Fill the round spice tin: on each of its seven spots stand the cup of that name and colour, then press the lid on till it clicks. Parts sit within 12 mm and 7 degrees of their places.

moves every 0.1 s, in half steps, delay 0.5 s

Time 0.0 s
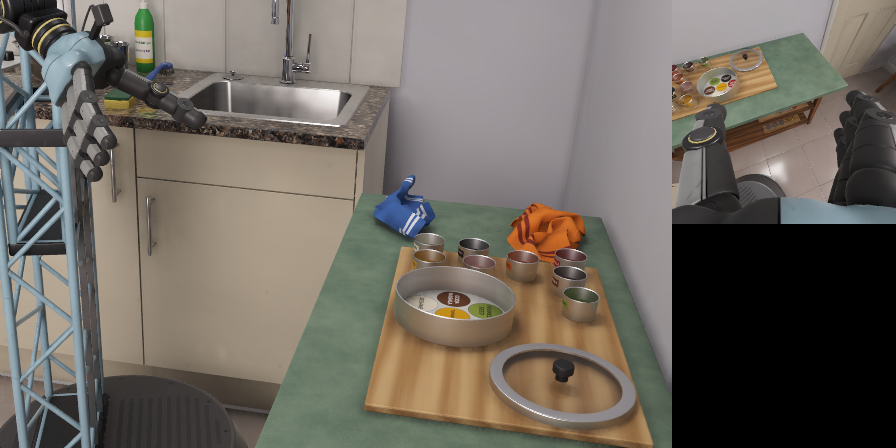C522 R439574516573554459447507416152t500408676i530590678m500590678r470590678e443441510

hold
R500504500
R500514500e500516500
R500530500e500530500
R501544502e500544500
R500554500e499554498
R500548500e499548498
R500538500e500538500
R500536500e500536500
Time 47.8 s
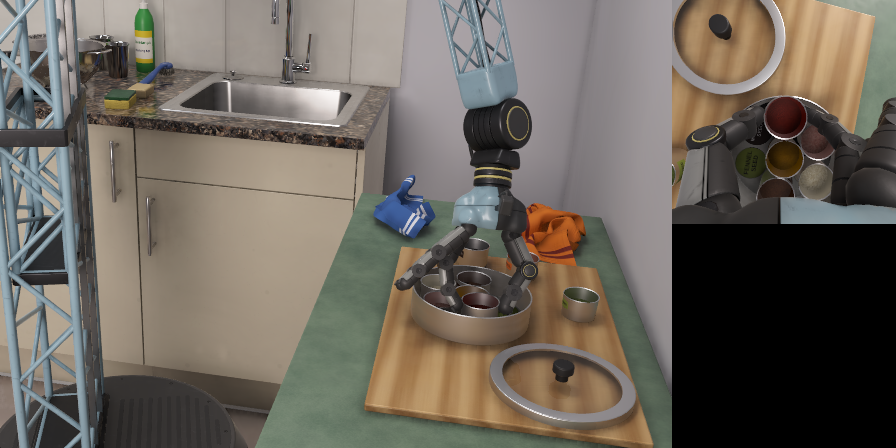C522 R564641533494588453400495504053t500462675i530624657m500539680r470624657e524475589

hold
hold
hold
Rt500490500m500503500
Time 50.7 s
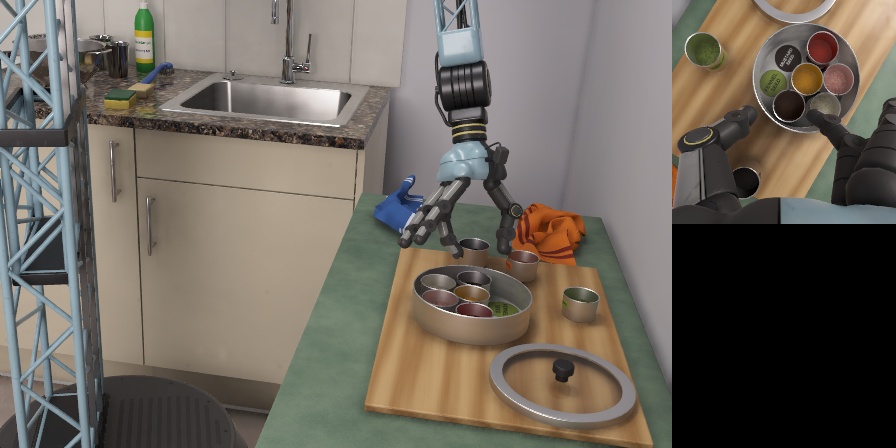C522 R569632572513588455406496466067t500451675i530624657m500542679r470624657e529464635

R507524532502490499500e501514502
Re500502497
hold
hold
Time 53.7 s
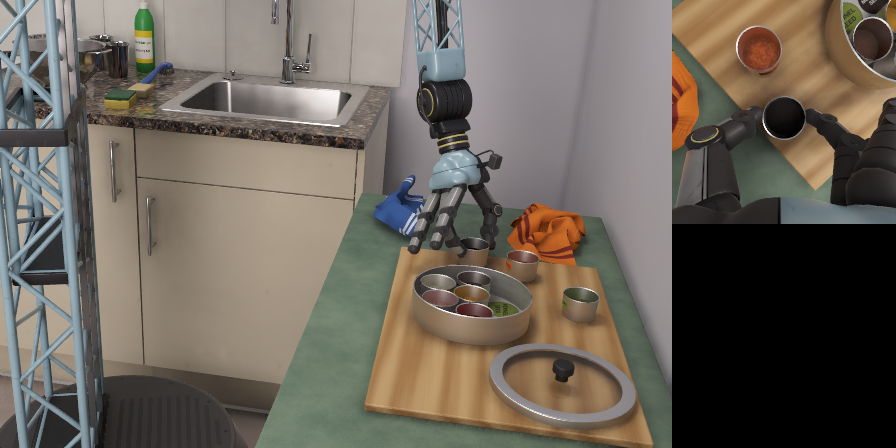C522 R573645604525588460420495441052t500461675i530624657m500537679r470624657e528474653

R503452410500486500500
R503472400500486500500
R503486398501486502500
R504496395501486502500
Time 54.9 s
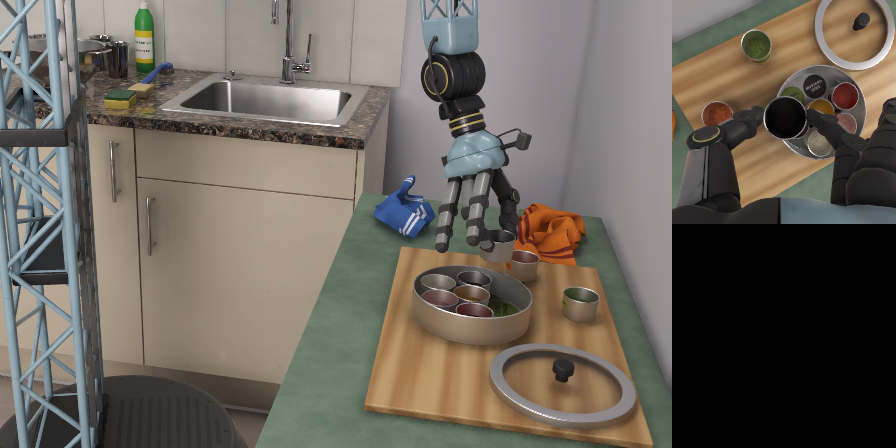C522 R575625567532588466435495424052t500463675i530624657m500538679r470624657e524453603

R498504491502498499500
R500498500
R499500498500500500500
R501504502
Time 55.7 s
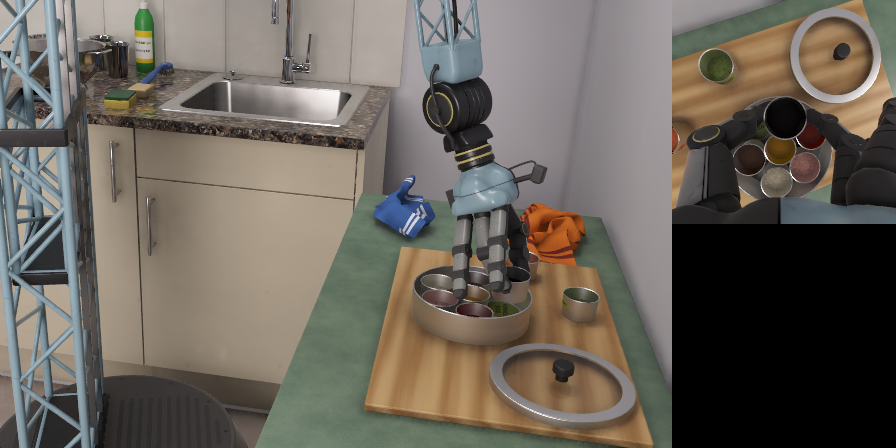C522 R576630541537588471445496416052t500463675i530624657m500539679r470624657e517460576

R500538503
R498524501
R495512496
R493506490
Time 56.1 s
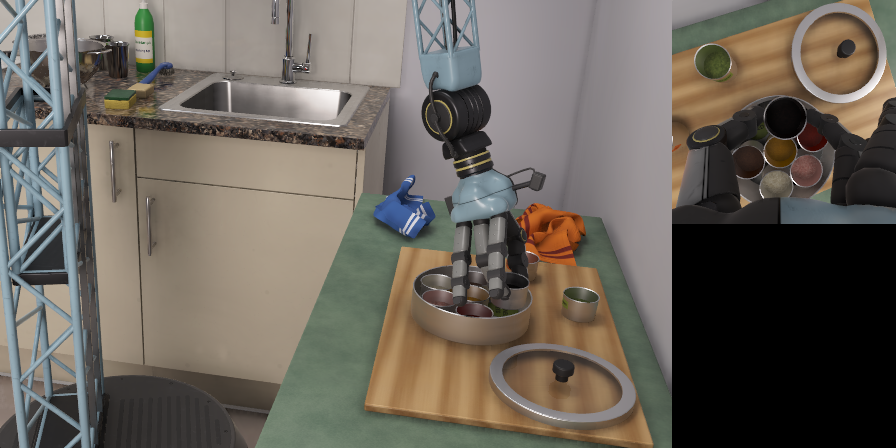C522 R576635541537588472447495416052t500463675i530624657m500539679r470624657e517464575

R494502492
R496502495
hold
hold
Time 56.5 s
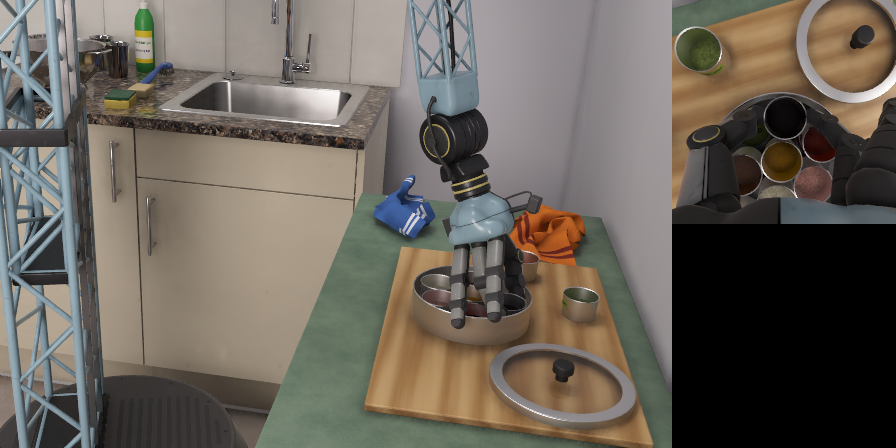C522 R577643541537588472447495415052t500463675i530624657m500539679r470624657e518472574

hold
Rt500489500m500504500
Rt500487501m500505500
Rt500487501m500507500
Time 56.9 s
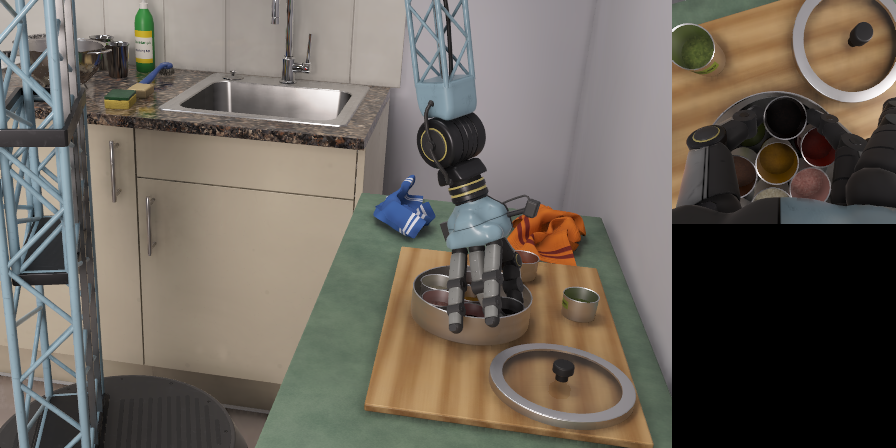C522 R576644539537588472447495415052t500463675i530624657m500538679r470624657e517473573

Rt500494500m500503500
Rt500501499m500499500
Rt500504499m500495500
Rt500503500m500497500
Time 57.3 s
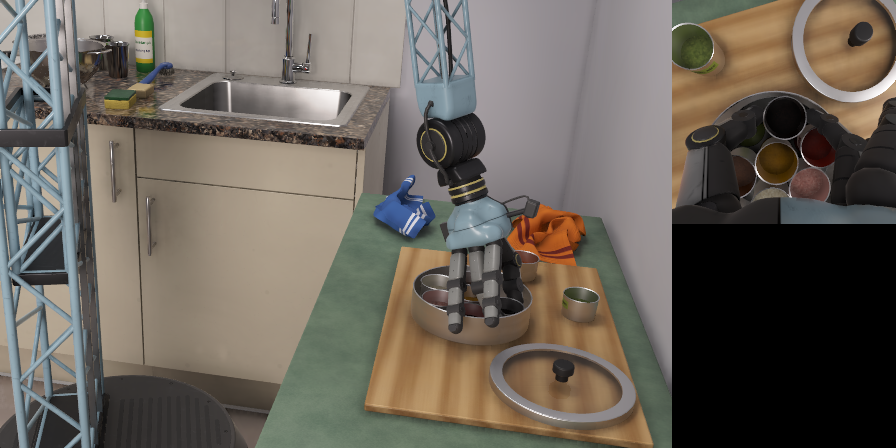C522 R575644539537588472447495415057t500459675i530624657m500540679r470624657e517473573

Rt500501500m500499499
Rt500499500m500502499
Rt500498500
hold
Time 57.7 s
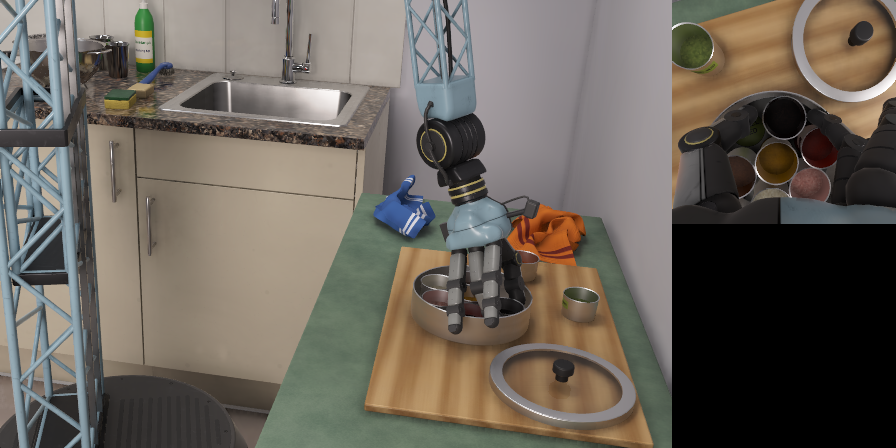C522 R575644539537588472447495415068t500452676i530624657m500543679r470624657e517473573

hold
R501488502
R504476502500498500500
R516460505502492503500
R531454512503484508500
R558460521506478511500
R581476532506476515500
R593488538508474517500
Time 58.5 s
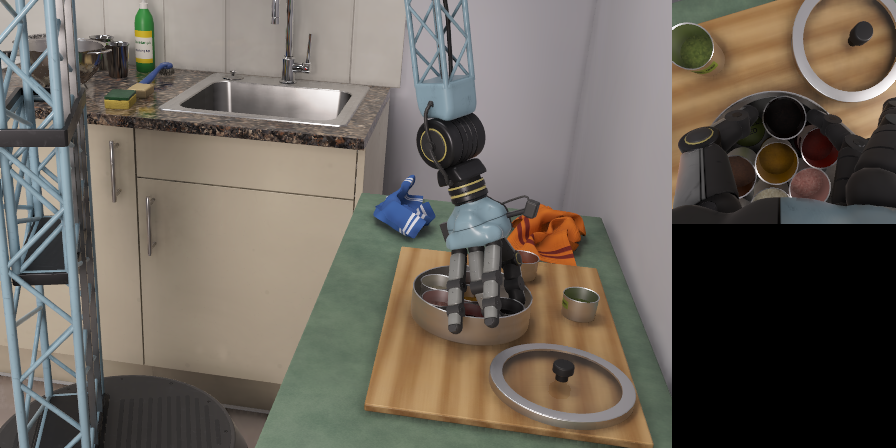C522 R576644539537588472447495415067t500452675i530624657m500542678r470624657e517473573

R593496538506472515500
R591504535504472515500
R587510533504474515500e519566538
R574514529502478513500
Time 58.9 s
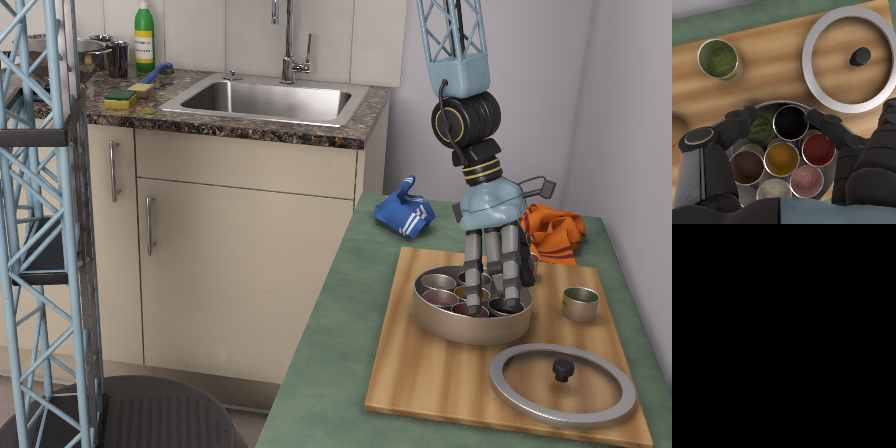C522 R582636542536590477456495411067t500452675i530624657m500542678r470624657e517466576

R552516519502484509500
R526510511
R508502504500498500500
hold
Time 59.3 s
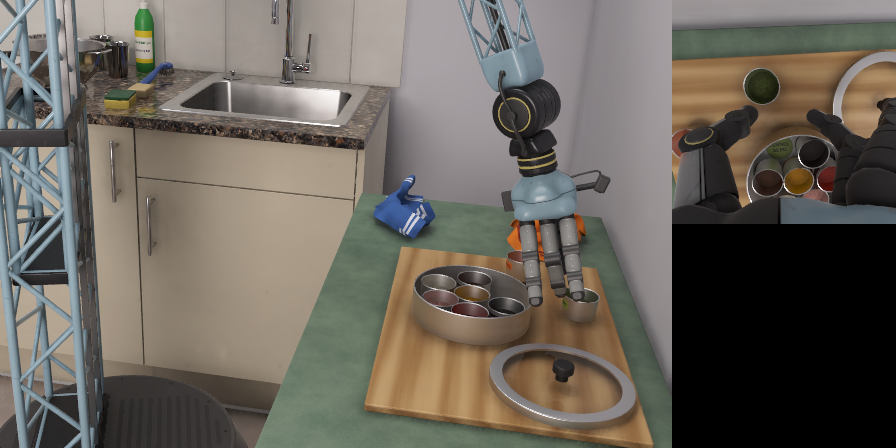C522 R598634549530594487472495404067t500452675i530624657m500542678r470624657e523473588

hold
R498518501m500503500
R498534501m500504500
R496540501
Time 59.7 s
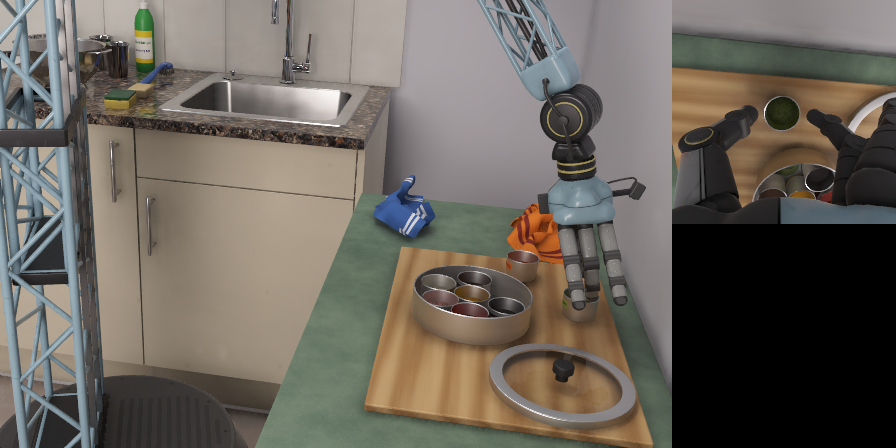C522 R612638554523597492486495401067t500452675i530624657m500542678r470624657e525485592

R500528500
R497516500
R500504500
hold
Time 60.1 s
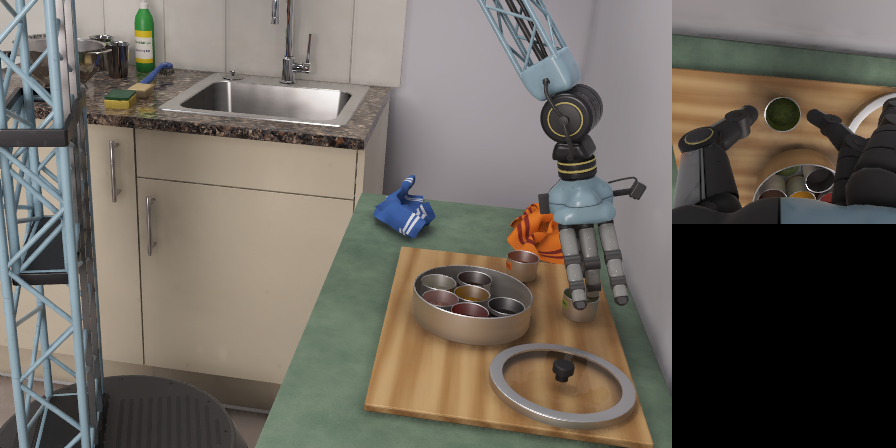C522 R612638554523597492486495401067t500452675i530624657m500543678r470624657e525486592

hold
Rt500509500m500494500
hold
Rm500494500
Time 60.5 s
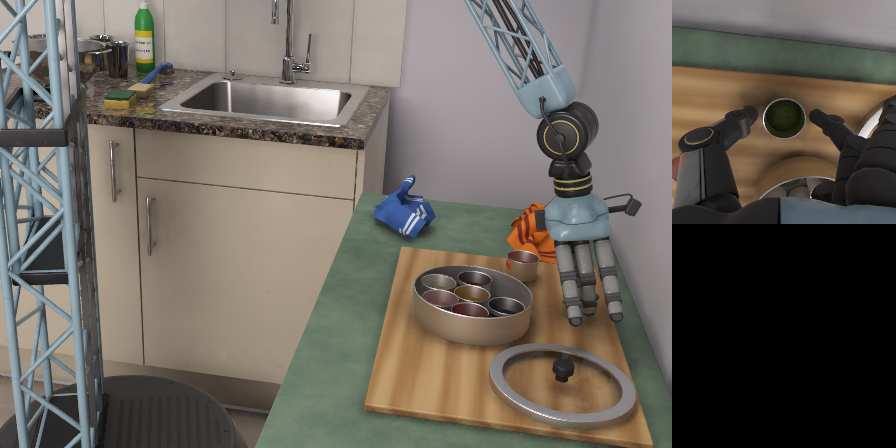C522 R611645554523597492486495401070t500452675i530624657m500546678r470624657e525492592

Rm500494500
Rm500495500
Rm500495500
Rt500502501m500495501
Rt500504501
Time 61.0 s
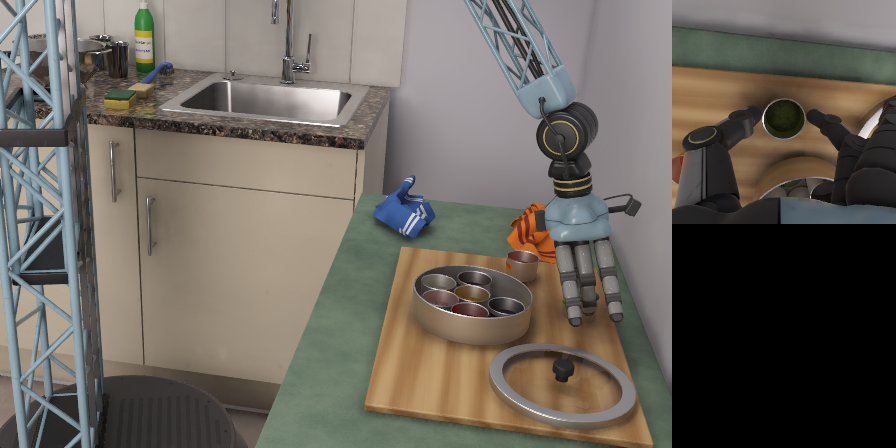C522 R611645554523597492486495401059t500458676i530624657m500541678r470624657e525492592

Rt500505500m500496500
Rt500506500
Rt500506499
Rt500507498
R500496500500498500500
R497476500500494500500
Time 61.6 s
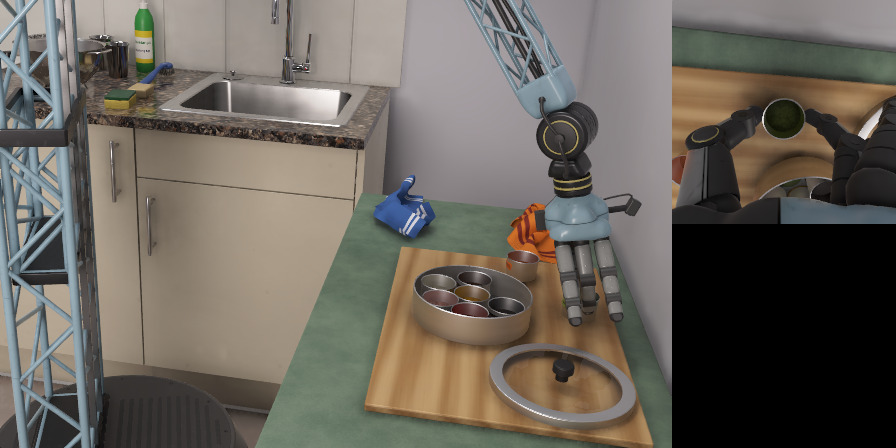C522 R611645554523597492486495401054t500460676i530624657m500537679r470624657e525492592

R493452500500490500500
R476428498500482500500
R453424498500472500500
R428442497501468502500
R407470499501466502500
R398492501503468500500
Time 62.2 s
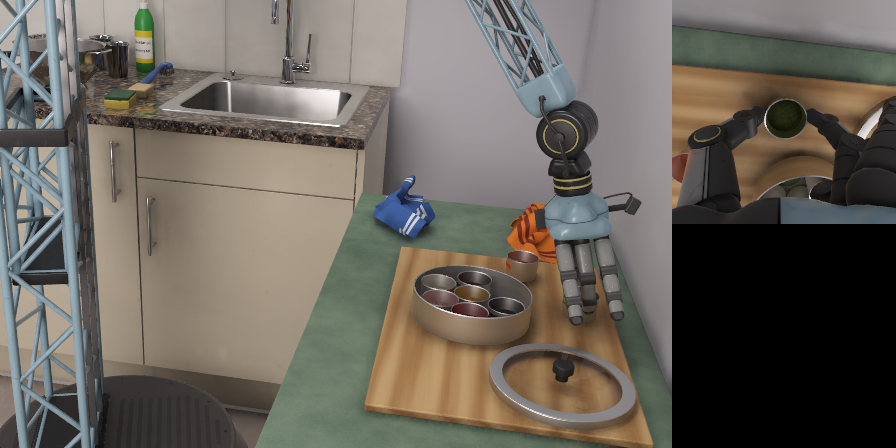C522 R611643554523597492488495401053t500463676i530624657m500539680r470624657e525490591

R403500500503468500500
R417506499501474502500
R440508500501480502500
R467506502
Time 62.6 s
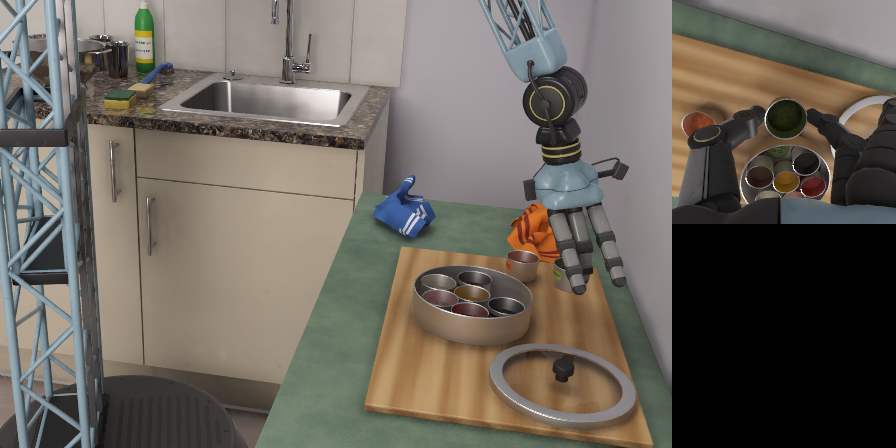C522 R603629554525597496505494400053t500463676i530624657m500540680r470624657e521470583

R487502500501496502500
hold
R500500500501500502500
hold
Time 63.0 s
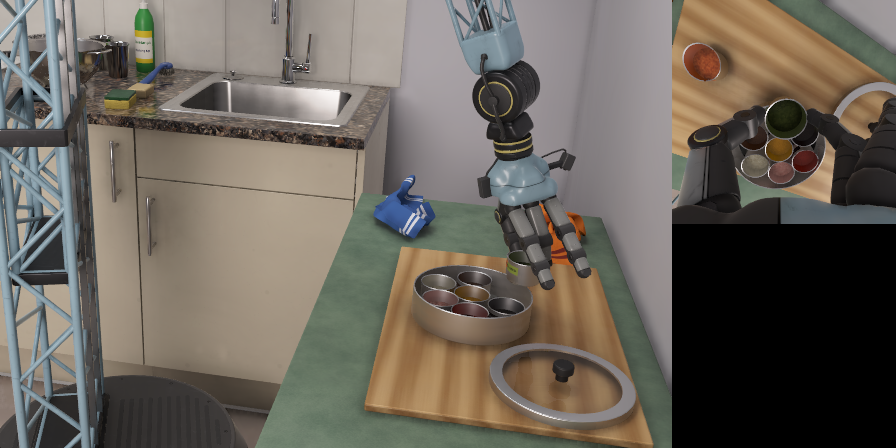C522 R584629554525597501527494404053t500463676i530624657m500540680r470624657e513461568

hold
R501522502
R504546505
R504558505
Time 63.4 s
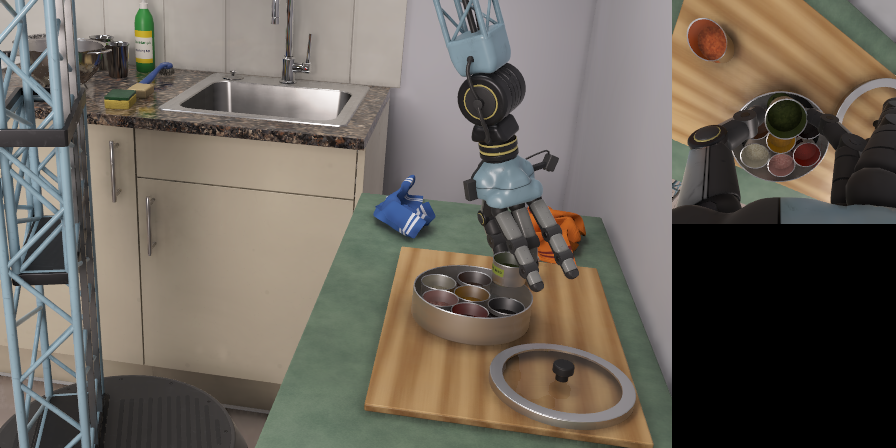C522 R579630554525597503532495405053t500463676i530624657m500540680r470624657e511460565

R503550500
R500538500
R498526501
R500512500
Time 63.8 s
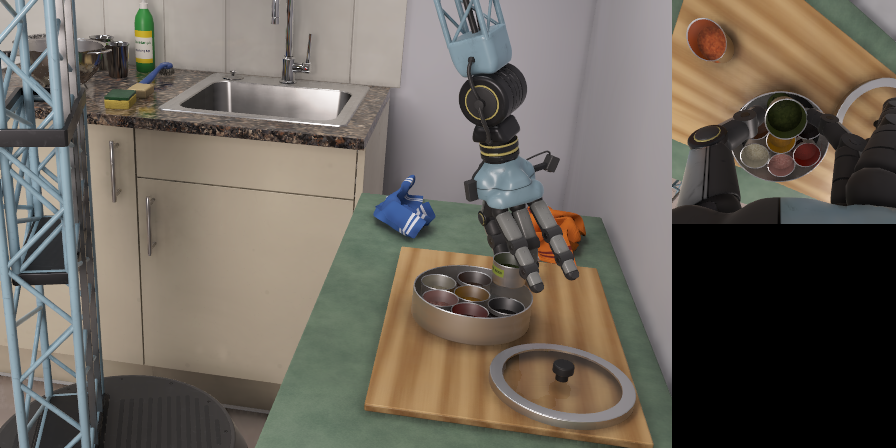C522 R579631554524597503531495405053t500463676i530624657m500540680r470624657e511461565

R494506499
hold
R497502500500498500500
hold
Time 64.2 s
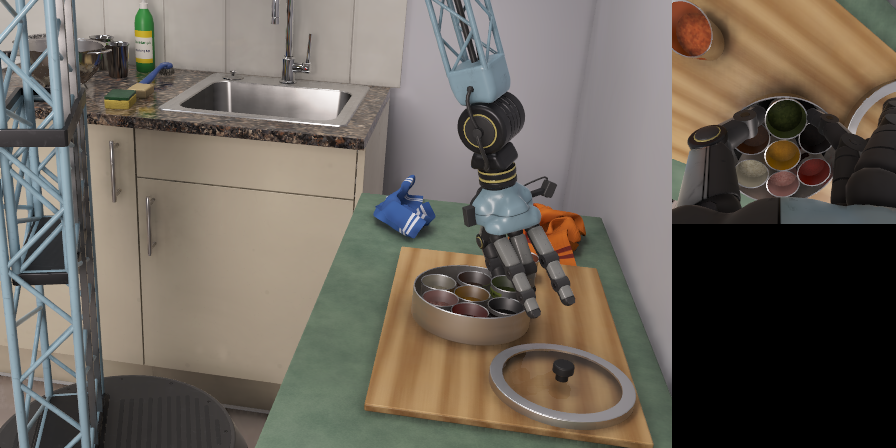C522 R580641555524597503531496405053t500463676i530624657m500540680r470624657e512472565

hold
hold
Rt500496500m500507500
Rt500495500m500508500
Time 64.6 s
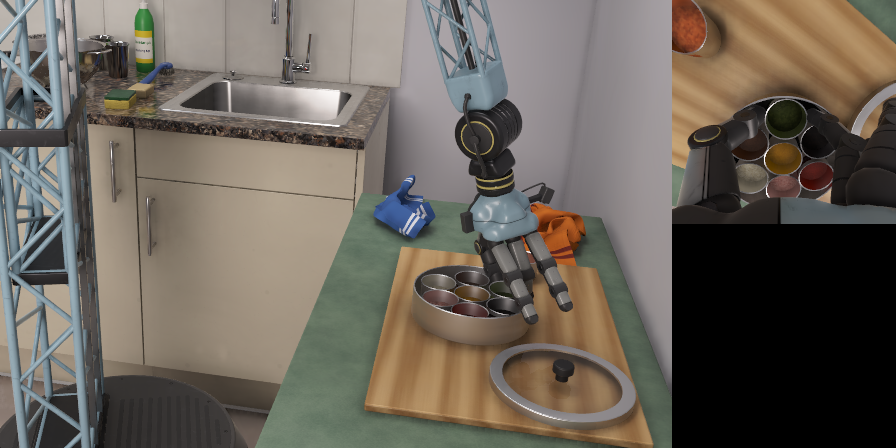C522 R579643555524597503531495405053t500463676i530624657m500540680r470624657e512473564

Rt500494500m500509501
Rt500497500m500505500
Rt500501500m500501500
Rm500498499
Rt500503500m500497499
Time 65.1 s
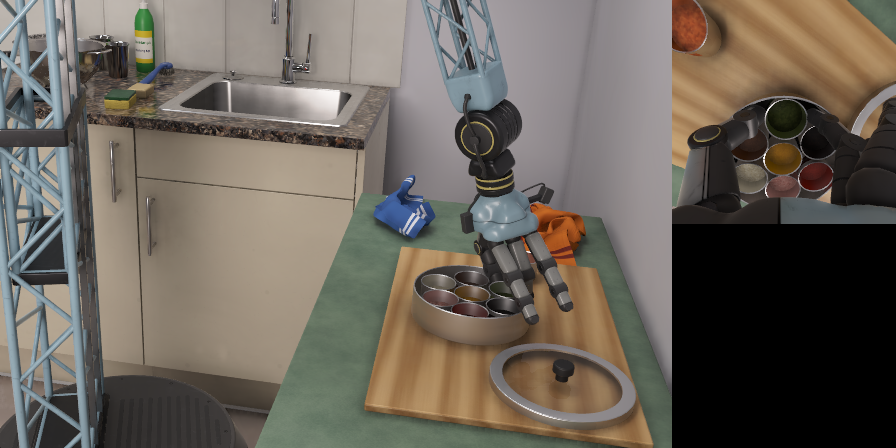C522 R579644555524597503532495405053t500463676i530624657m500540680r470624657e512473564

Rt500502500m500496499
Rt500501500m500499499
Rt500499500m500501499
hold
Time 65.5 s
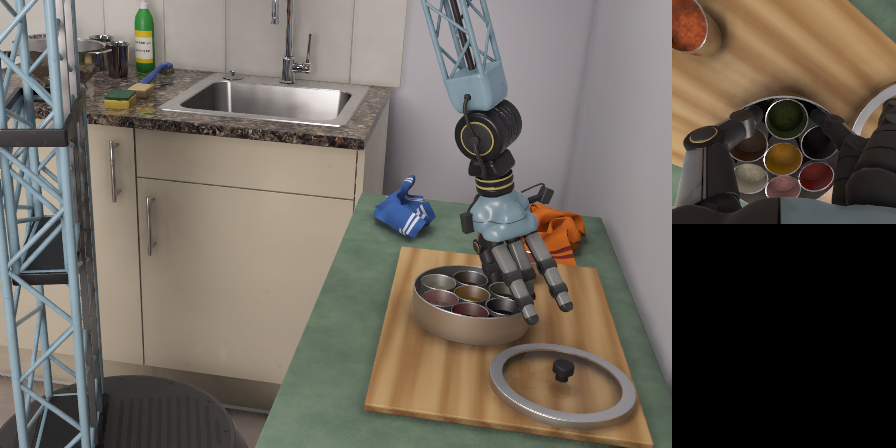C522 R579644555524597503532495405064t500460676i530624657m500547680r470624657e512473564

Rm500502500
R500498500t500499500
R500486500500502500500
R499472496500504497500
R501454482502514496500
R505446464502524493500
R510452440501532492500
R511468422501534492500
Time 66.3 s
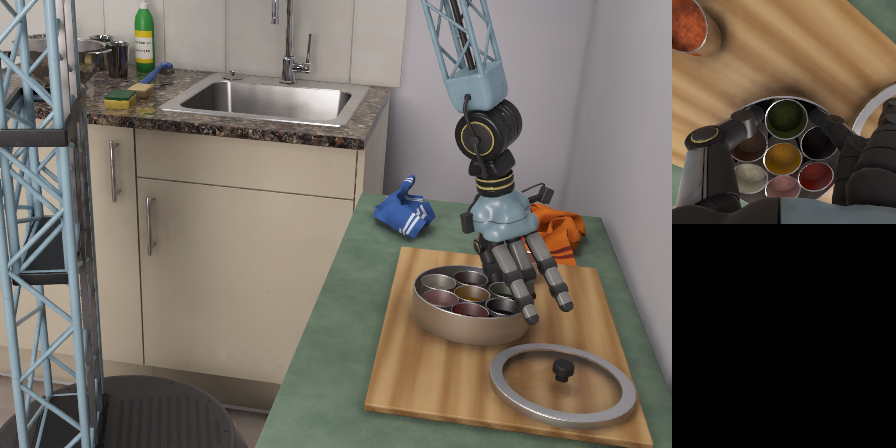C522 R579643555524597504532495405062t500460676i530624657m500546678r470624657e512473564

R513484410500536490500
R514494405500538487500
R513500408499538488500
R513500408499538488500
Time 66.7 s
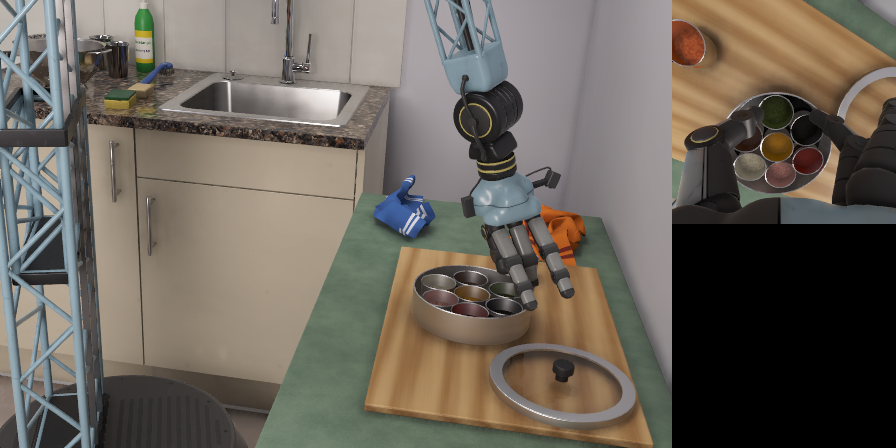C522 R580634549528596501520495402063t500460676i530624657m500546678r470624657e510466562

R516500408497536490500
R515502406496536491500
R515512409494538489500
R514520415494536489500
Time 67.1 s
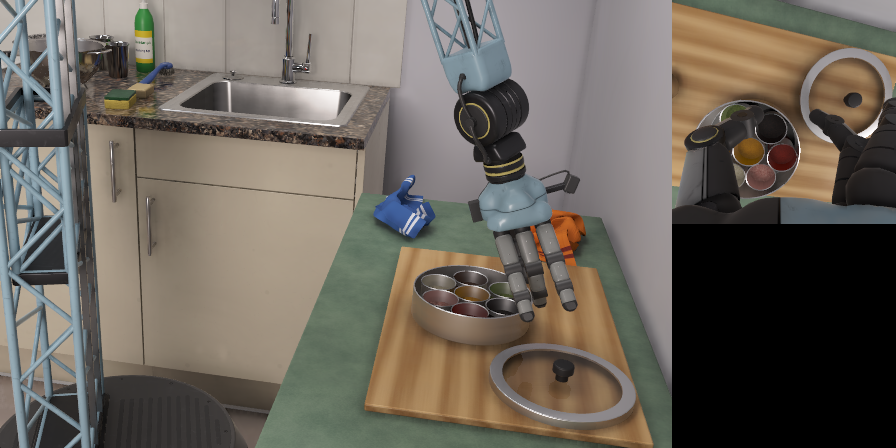C522 R583631533534594495497495400063t500460676i530624657m500546678r470624657e506465557

R510528433494530492500
R508530454495524494500
R504522479
R502508493496504498500
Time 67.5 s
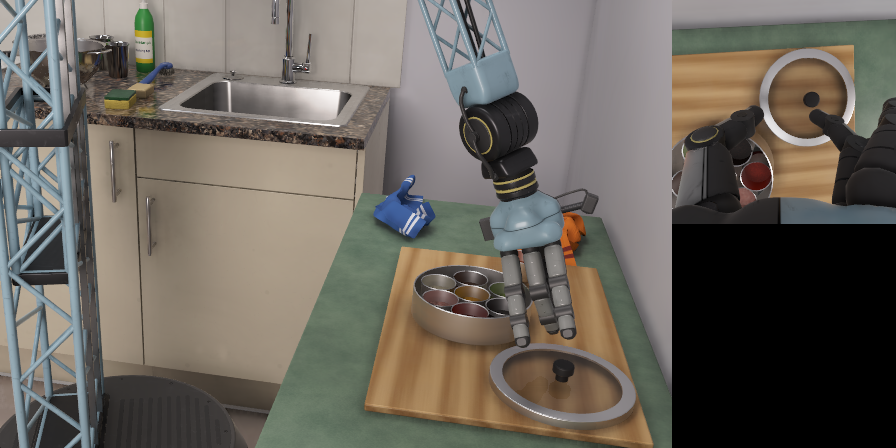C522 R586631511537591483467496406063t500460676i530624657m500546678r470624657e505471555

hold
hold
R498522504t500501500m500498500
R498542507t500504500m500495500
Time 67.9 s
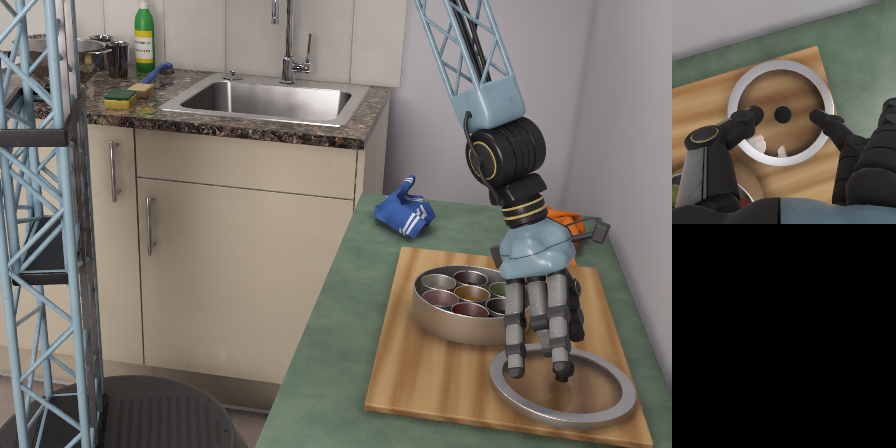C522 R588637498538589473448496414063t500460676i530624657m500546678r470624657e508481557

R496548505m500491500
R500536503t500505500m500489500
R500518500500502500500t500501500m500498499
R498508501t500509498i500497502m500489497r500497502
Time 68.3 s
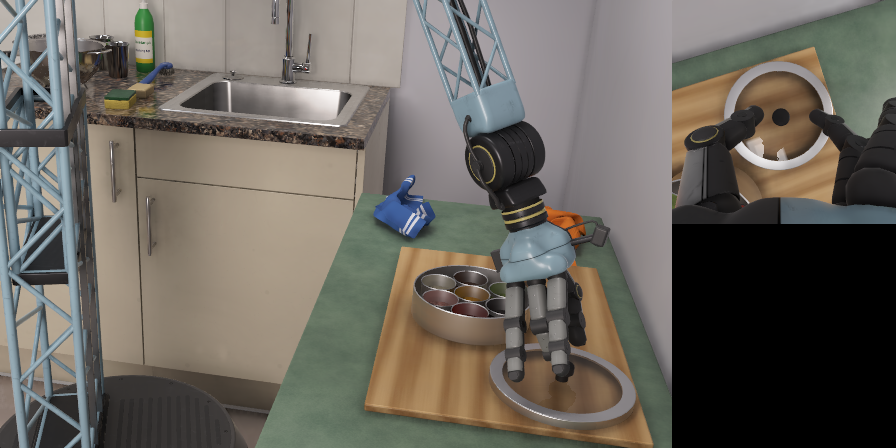C522 R588637498538588472448495415063t500460676i530624657m500546678r470624657e508482558

Rt500517496i500493506m500477493r500493506
Rt500525493i500492506m500466489r500493506
Rt500519495i500492506m500477493r500492506
Rt500518494i500492506m500477492r500492506
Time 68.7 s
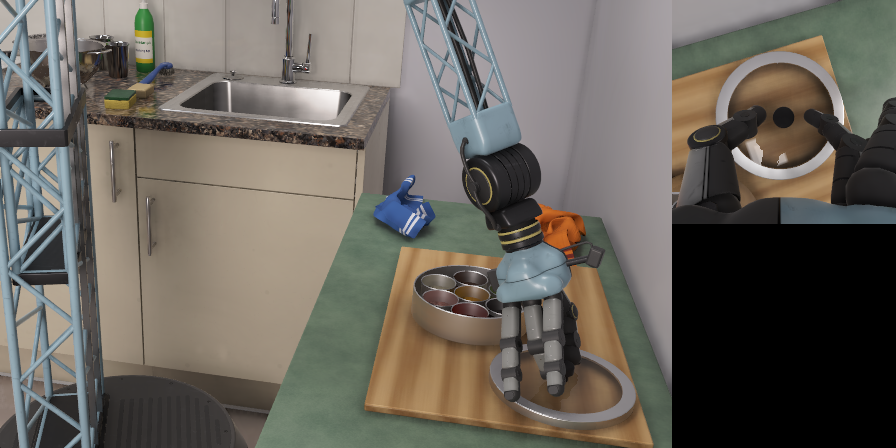C522 R588646499538588472448495415049t500464676i530624657m500537678r470624657e509490558

Ri500492505r500492506
Rt500520493i500492505m500472489r500492505
Rt500521493i500492505r500492505
Ri500492505m500471488r500492505
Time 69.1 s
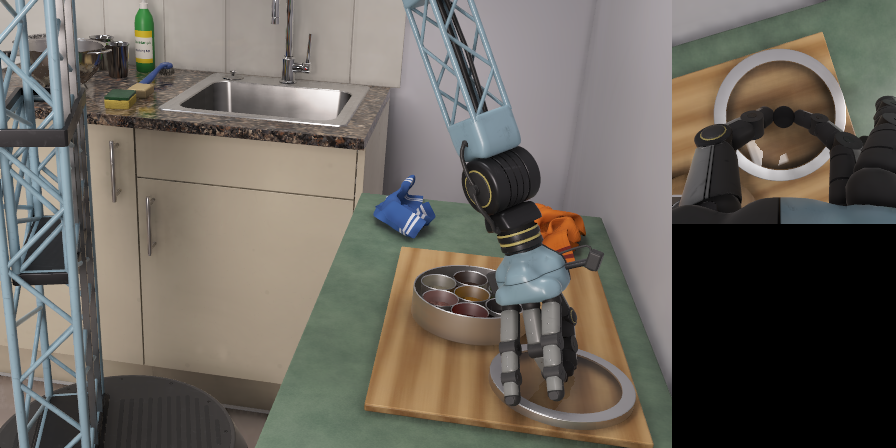C522 R588647499538588472447495415023t500475673i530617663m500522674r470618662e509491558

Rt500522492i500492505m500469487r500492505
Ri500509495m500468486r500508495
Ri500515490r500515490
Ri500515490r500515490
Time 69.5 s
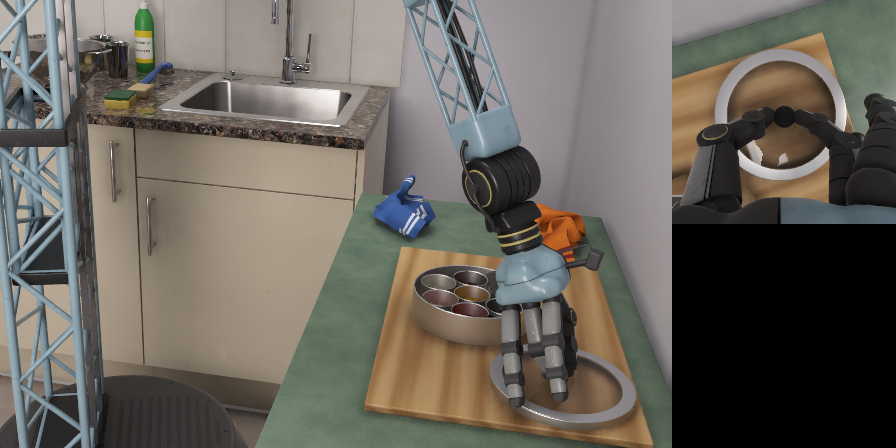C522 R588646499538588472447495415022t500476674i530608669m500522675r470608670e509491559

Ri500514489r500513490
Ri500511491r500510491
Ri500507494
hold
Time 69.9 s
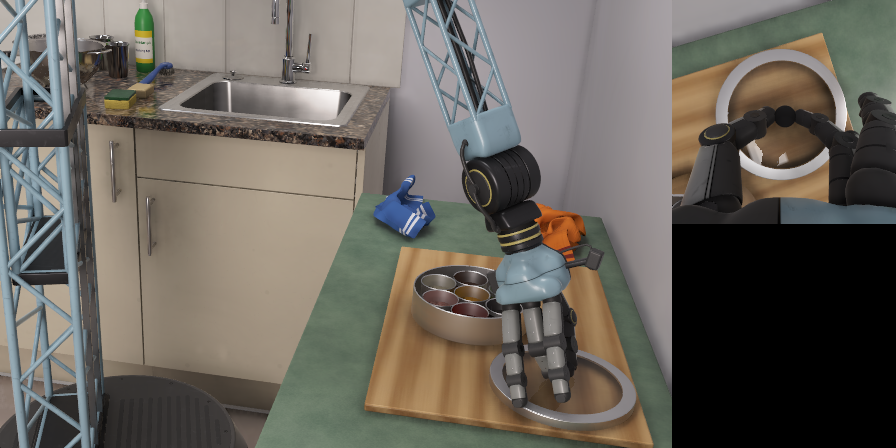C522 R588646499538588472447495415022t500477674i530607670m500523675r470606671e509491559

hold
hold
hold
R500470503
